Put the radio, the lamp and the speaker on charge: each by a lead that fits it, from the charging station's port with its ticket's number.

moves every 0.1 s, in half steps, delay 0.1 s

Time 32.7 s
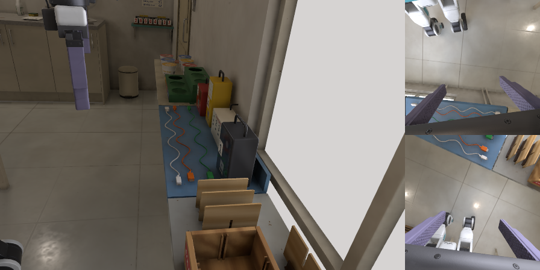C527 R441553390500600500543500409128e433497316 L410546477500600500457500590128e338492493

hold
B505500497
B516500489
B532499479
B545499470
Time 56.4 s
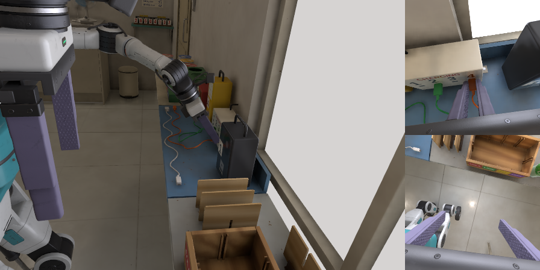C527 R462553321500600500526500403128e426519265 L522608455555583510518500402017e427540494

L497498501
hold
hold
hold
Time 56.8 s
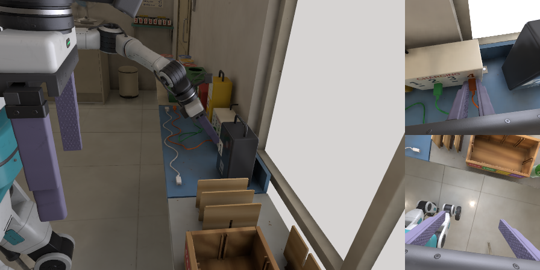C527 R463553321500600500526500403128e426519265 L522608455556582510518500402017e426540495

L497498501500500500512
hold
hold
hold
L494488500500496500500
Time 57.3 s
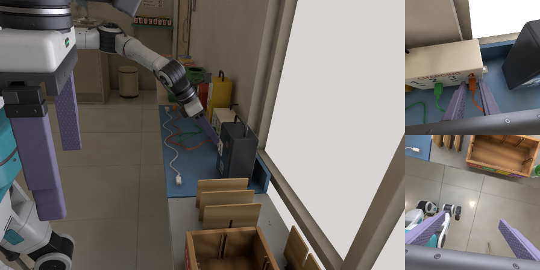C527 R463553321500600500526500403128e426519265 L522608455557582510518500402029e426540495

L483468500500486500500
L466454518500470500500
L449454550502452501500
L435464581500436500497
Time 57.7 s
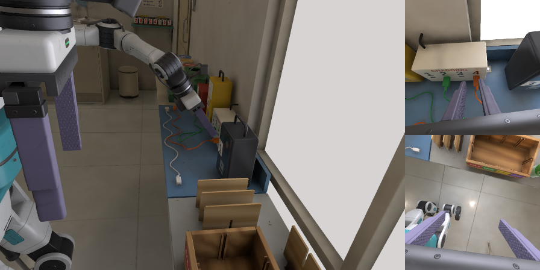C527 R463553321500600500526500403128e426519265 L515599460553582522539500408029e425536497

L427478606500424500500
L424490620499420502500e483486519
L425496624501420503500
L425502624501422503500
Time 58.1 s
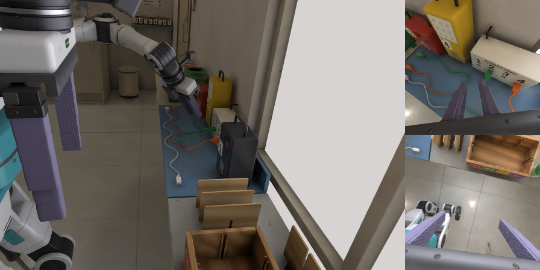C527 R463553321500600500526500403128e426520265 L501596481537582544578499438026e421534501

L425506622499426502500
L425512622499430502500
L429518619501434503500
L435524606502444501500
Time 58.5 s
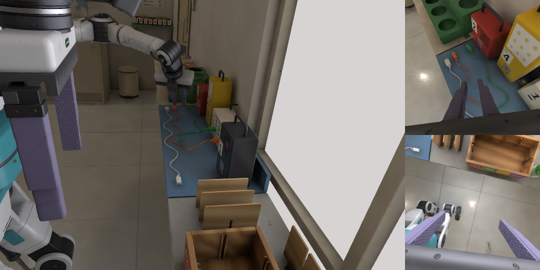C527 R463553321500600500526500403128e426520265 L483598511504582557600500493026e414536508

L449528586502460501500
L460526565500472500500
L473520546500482500500
L484512526502490501500
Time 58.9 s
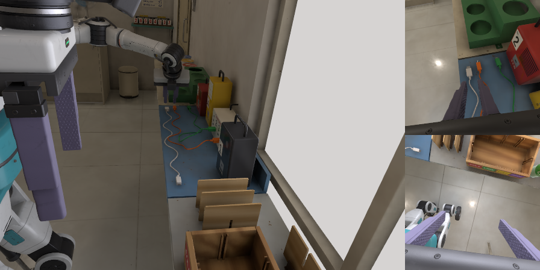C527 R463553321500600500526500403128e426520265 L474604526491582556599500517026e409539512

L494504511
L499500502
hold
hold
L497514509
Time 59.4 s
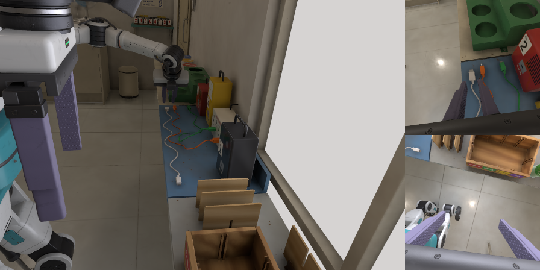C527 R463553321500600500526500403128e426520265 L473604527489582557598500519026e409539512

L495528521
L491540531
L493544533498502499500e491510507
L494542530
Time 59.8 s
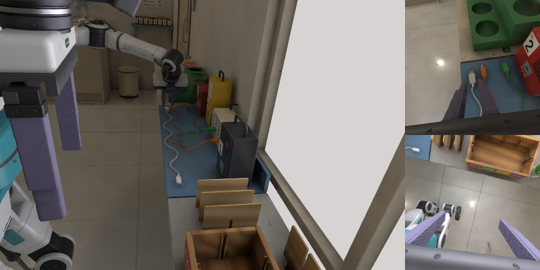C527 R463553321500600500526500403128e426520265 L472611532489582556598500519026e407542514

L496532522
L497522516
L499514510
L501508504
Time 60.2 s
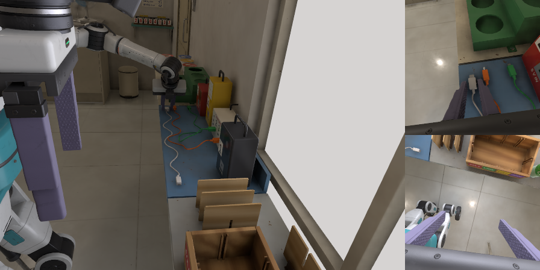C527 R463553321500600500526500403128e426520265 L471617537490582556598500518026e406544514

hold
L500500500500500500474
hold
hold
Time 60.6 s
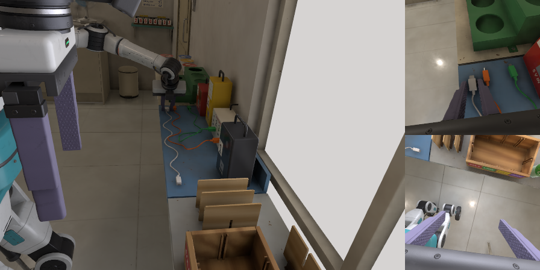C527 R463553321500600500526500403128e426520265 L471618537490582556598500518017e406544514

hold
hold
hold
L499478497500508500500
L497452490500516500500
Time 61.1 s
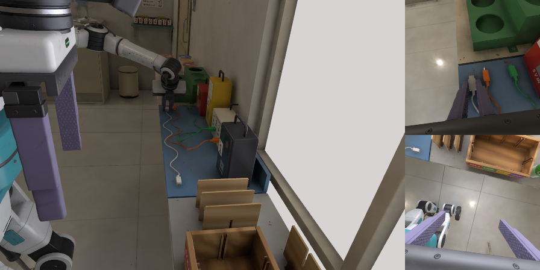C527 R463553321500600500526500403128e426520265 L471617537490582556599500517017e406544514

L500432475500530500500
L509426456500546500500
L530438432500562500500
L550456412500572500500
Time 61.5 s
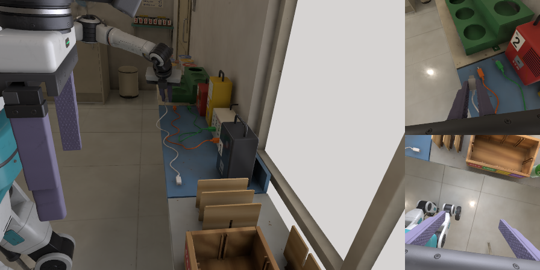C527 R463553321500600500526500403128e426520265 L472603530507582557599499489017e399538518

L563474399499576502500e497484501
L569490393499578502500e505490498
L574500392500580500500e513496492
L575508395498580499500e516502491
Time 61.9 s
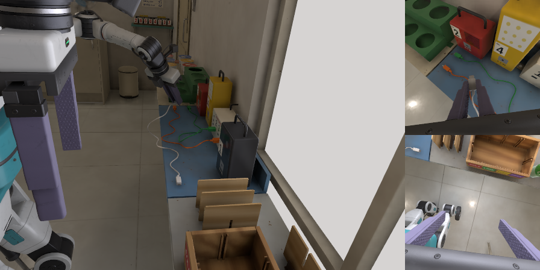C527 R463553321500600500526500403128e426520265 L488599505539582542572501430017e399535518

L581514403498576499500e521506488
L582522417498570499500e526512486
L573532443498554499500e529518483
L561536471499536497500e524516485
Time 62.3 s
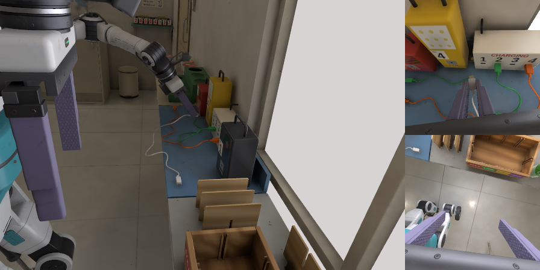C527 R463553321500600500526500403128e426520265 L505603487554582517529500404017e405536515

L542532489499522497500e519520490
L526522499498512499500e511512493
L512512502
L504504501
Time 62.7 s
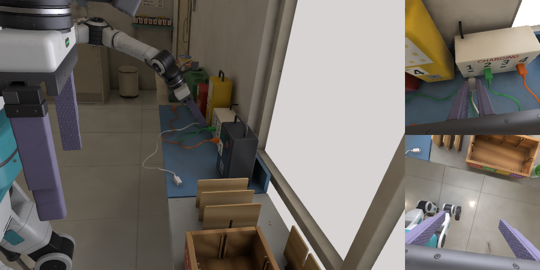C527 R463553321500600500526500403128e426520265 L512608485556582510518499402017e408539513

hold
hold
hold
hold
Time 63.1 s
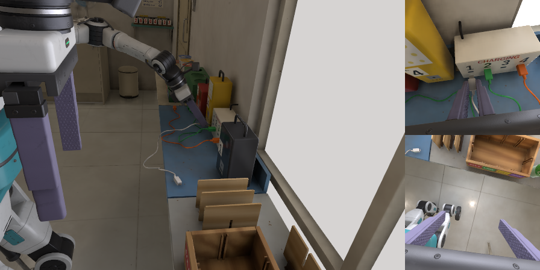C527 R463553321500600500526500403128e426520265 L512608485556582510518499402017e408539513

hold
L506500502
L512500502
L513502500
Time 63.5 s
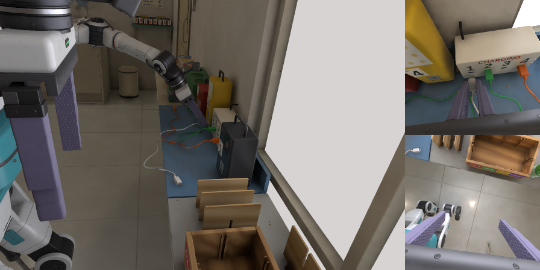C527 R463553321500600500526500403128e426520265 L512608485556582510518499402017e408539513

L510500501
L512500502
L514500503
L518500502
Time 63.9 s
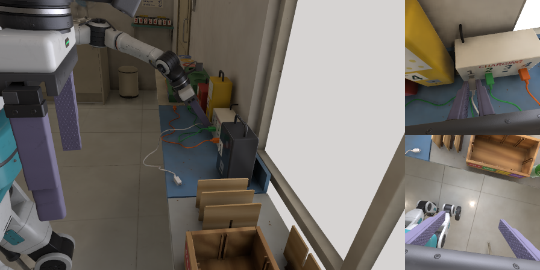C527 R463553321500600500526500403128e426520265 L515608486556582510518499402017e411540511

L524500504501500498500
L530500506
L536500506501502496500
L530500504
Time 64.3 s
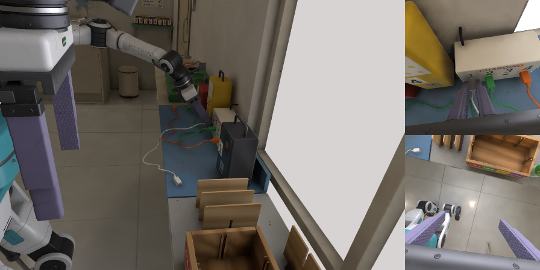C527 R462553321500600500526500403128e426520265 L516608486554584510518500402017e413540509

L527498503
L516498502
L506498500
L503498499
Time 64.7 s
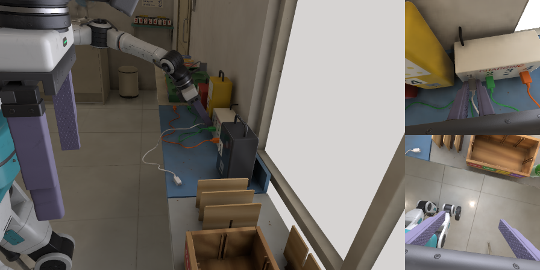C527 R463553321500600500526500403128e426520265 L517608486555583510518500402017e412540510

L498498499
hold
L499498497
hold
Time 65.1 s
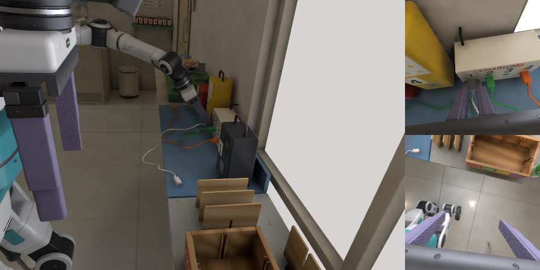C527 R463553321500600500526500403128e426520265 L516608486556582510518500402017e412540511

hold
L496498499500500500512
hold
L496498499
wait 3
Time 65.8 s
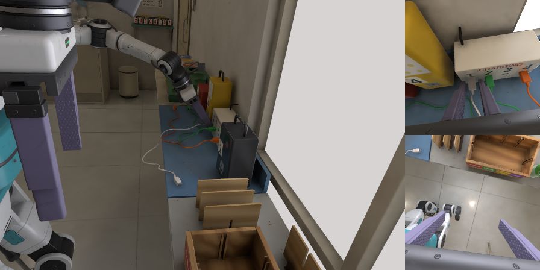C527 R463553321500600500526500403128e426520265 L516608486556582510518500402029e411540511

L494488498500506500500
L485466495500514500500
L473452474500528500500
L462454440500548500500
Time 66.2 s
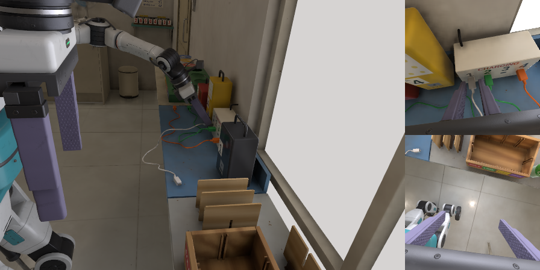C527 R463553321500600500526500403128e426520265 L515604485557582508513500401029e409538512

L455464404500566500496
L452478377500576500500e487494508
L454490365500578500500e506496496
L455498361499576502500
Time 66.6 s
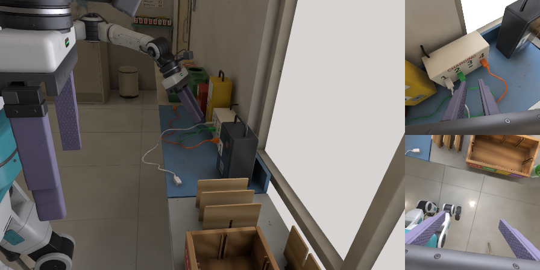C527 R463553321500600500526500403128e426520265 L505597467555582483469501405025e404536516

L455508361499574502500
L455516363498570499500
L460524378498560499500
L469528400500544500500
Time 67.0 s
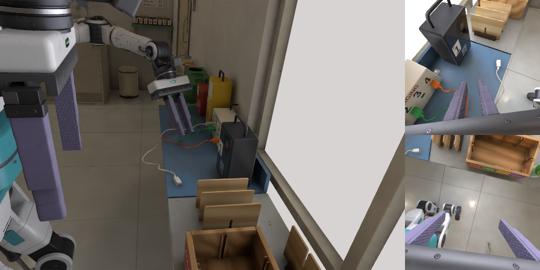C527 R463553321500600500526500403128e426520265 L494599433535582454420501440025e413540509

L477528426500530500500
L482524449499520502500
R499500502 L489516471497512501500
hold
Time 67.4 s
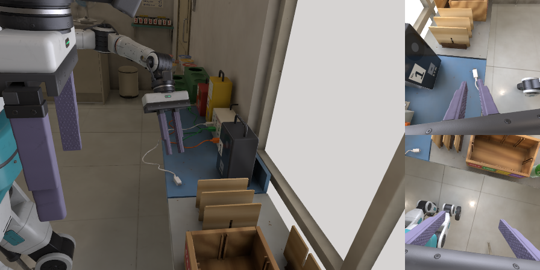C527 R463553321500600500526500403128e426520265 L490604418524582448409500458025e418544504

L500502500500500500500
hold
L500500500
L502506494500498500500
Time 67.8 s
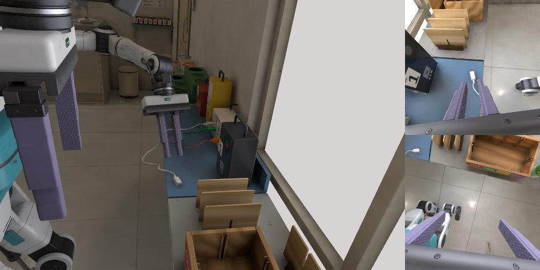C527 R463553321500600500526500403128e426520265 L489604418523582448409500459025e418544504

L505518485501496498500
L509534475500494500500
L511542468500494500500
L513542469
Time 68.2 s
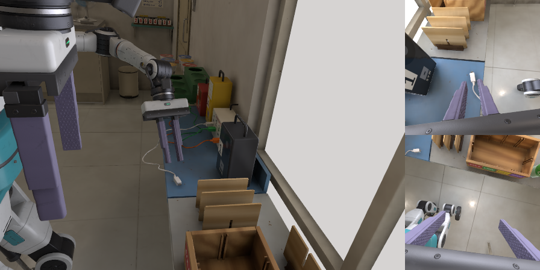C527 R463553321500600500526500403128e426520265 L490608415525582448410500457025e420545502

L511538474
L510528482e512504483
L508520490500498500500e508502488
L505508493
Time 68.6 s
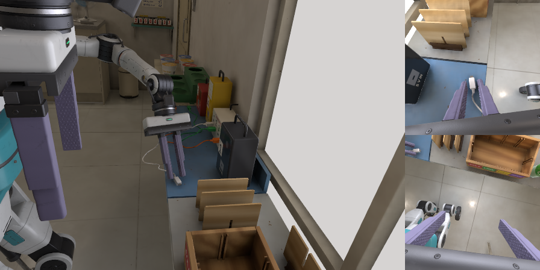C527 R463553321500600500526500403128e426520265 L493617409526582449411500455025e424549496

hold
L500500500
hold
L500500500500500500475
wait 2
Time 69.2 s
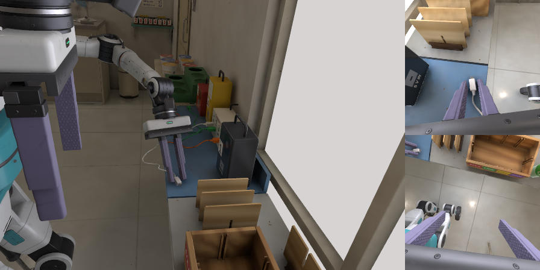C527 R463553321500600500526500403128e426520265 L493618408526582449411500455025e425549496

hold
hold
hold
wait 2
L495478502500494500500
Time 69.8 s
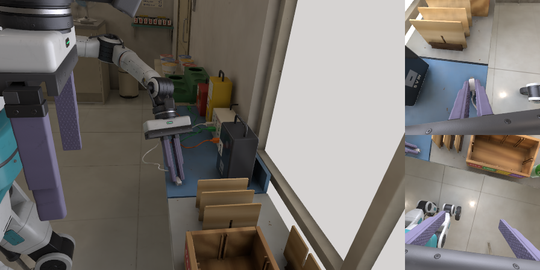C527 R463553321500600500526500403128e426520265 L493618408526582449411500455013e425549496

L489454507500484500500
L492436510500468500500
L498434512500454500500
L512450513500438500500
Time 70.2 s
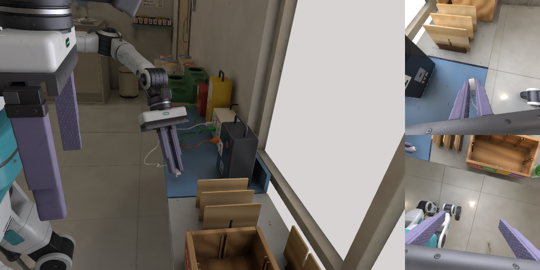C527 R463553321500600500526500403128e426520265 L492607410535582454420500440013e423540500

L528472512500426500500
L539490509500422500500
L547502510500422500500
L555510513498424499500
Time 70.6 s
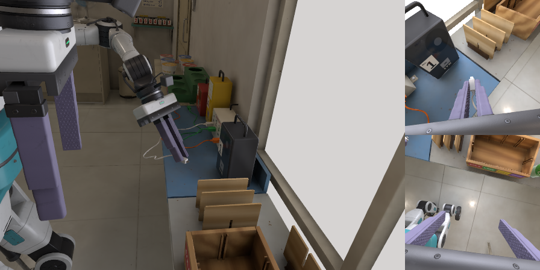C527 R463553321500600500526500403128e426520265 L498602412553582479462501407013e429536491

L557514512498428499500e544508416
L559518512500442500500e536510422
L557520512500460500500e526512437
L543520511500476500500
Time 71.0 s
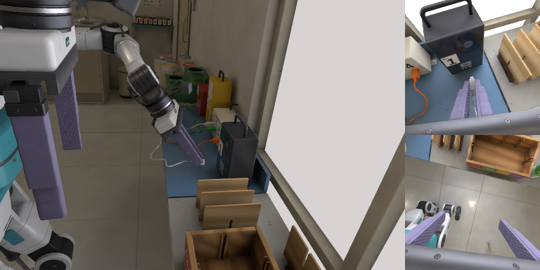C527 R463553321500600500526500403128e426519265 L510605415557582504506501400013e436538478

L529514508501488498500
L514506503499494497500
hold
L500500500
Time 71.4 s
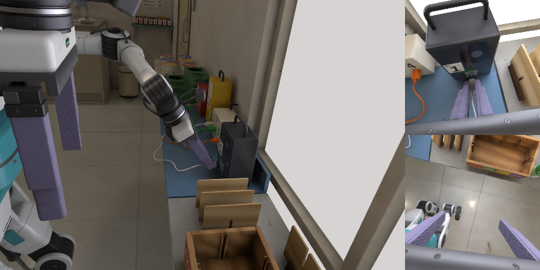C527 R463553321500600500526500403128e426520265 L516608416557582511518500402013e438540471

hold
hold
hold
L503500499499496502500
L504500499499492502500
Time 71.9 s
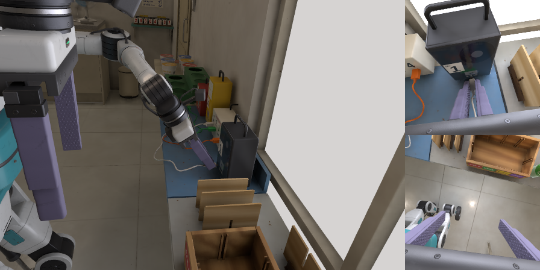C527 R463553321500600500526500403128e426520265 L517608416556582511519500402013e438540471

L507500498
L508500501
L508500501
L509500503
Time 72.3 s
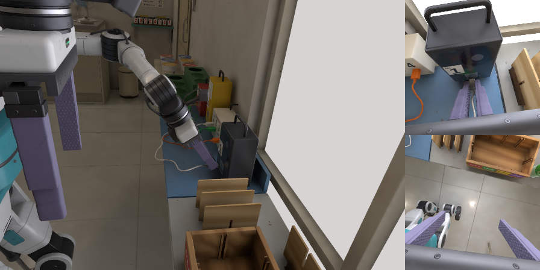C527 R463553321500600500526500403128e426520265 L518608416556582512522500402013e438541469

L512500502
L512500502
L518500504
L525500507501500498500
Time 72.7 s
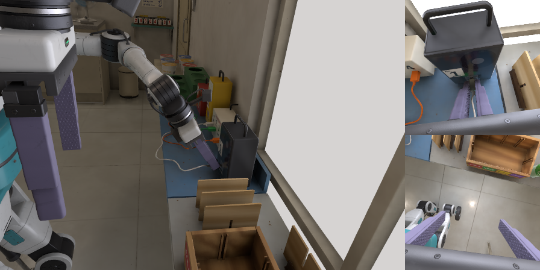C527 R462553321500600500526500403128e426520265 L520608417555583512522500402013e439541468

L531500509
L533500509
L532500511
L528500510
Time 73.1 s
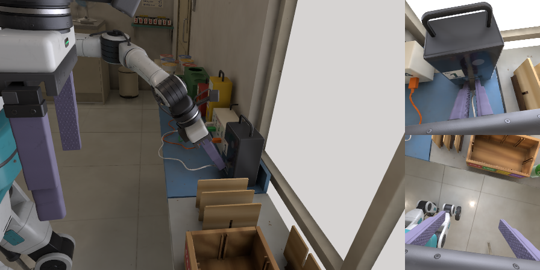C527 R463553321500600500526500403128e426520265 L525608417555583512521500402013e439542466

L530500511
L533500509
L531500509
L531498509
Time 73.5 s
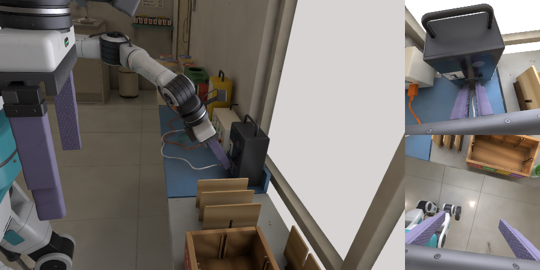C527 R462553321500600500526500403128e426520265 L528608419554583512522500402013e440542463

L530498506
L527498501
R505504498 L518498498
L508498496
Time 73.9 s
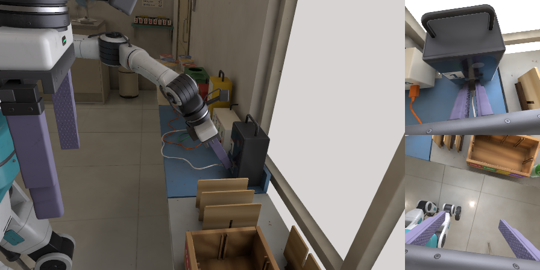C527 R462553321500600500526500403128e426520265 L529608419553584513522501402013e440542462

L502498494
R502500501 L498498495
hold
hold
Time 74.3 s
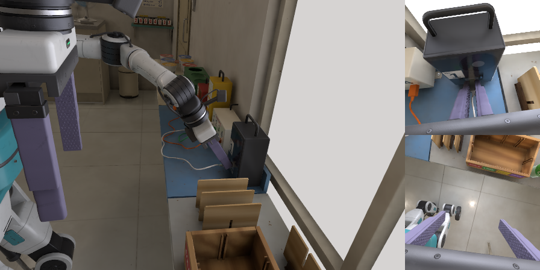C527 R463553321500600500526500403128e426520265 L529608419555582513522500402013e440542464

hold
L499498496500500500512
hold
hold
L498498499
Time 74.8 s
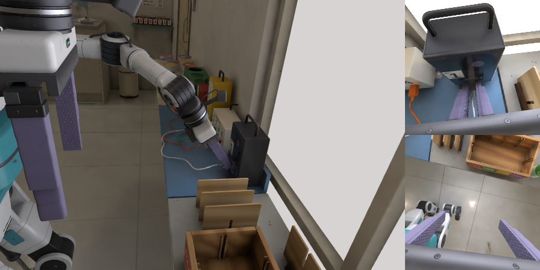C527 R463553321500600500526500403128e426520265 L529608419555582513522501402024e439542463

L493488502500496500500
L485468501500488500500
L472456520500476500500
L460458554500464500500
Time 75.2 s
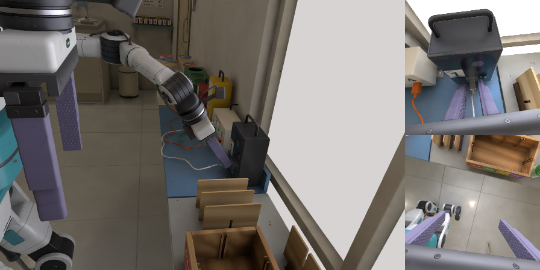C527 R463553321500600500526500403128e426520265 L527605419555582515526500403025e439540464

L452468589500454500500
L447478609500448500500
L445488621500448500500
L448492624500448500500
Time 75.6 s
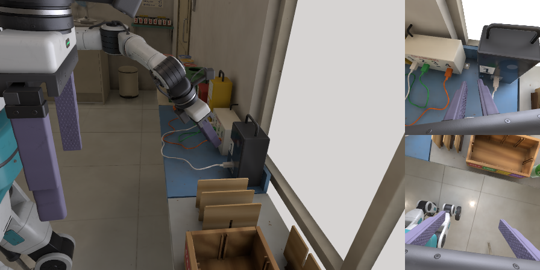C527 R463553321500600500526500403128e426520265 L516597439547582534559500419025e436535476

L449496626501450503500e477488553
L450498624501450503500
L450500624502452501500
L451502623500454500500
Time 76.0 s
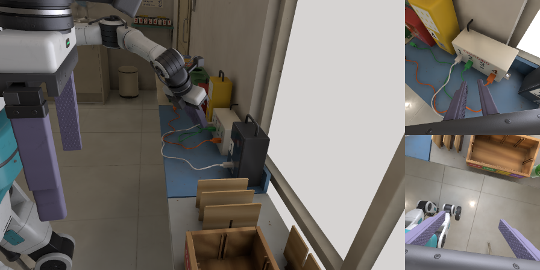C527 R463553321500600500526500403128e426520265 L505596465531582548584500446025e430534488

L451504623499454502500
L453504621501454503500
L456506620502456501500
L456510620502460501500
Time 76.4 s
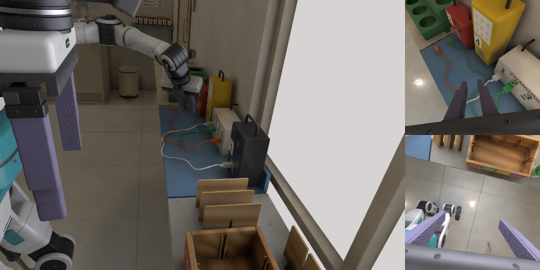C527 R463553321500600500526500403128e426520265 L494597492513582556597500478025e423535499

L458514621500462500500
L458518619500464500500
L465520606502470501500
L473522590502476501500
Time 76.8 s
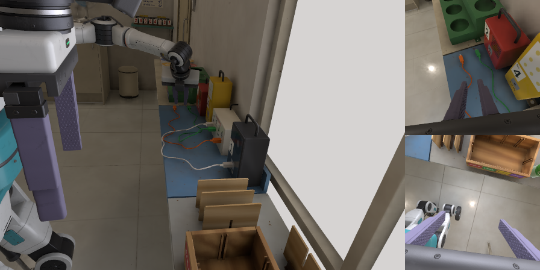C527 R463553321500600500526500403128e426520265 L486599515498582557600500503025e418537505

L480520569500484500500
L487514550500488500500
L492508529
hold
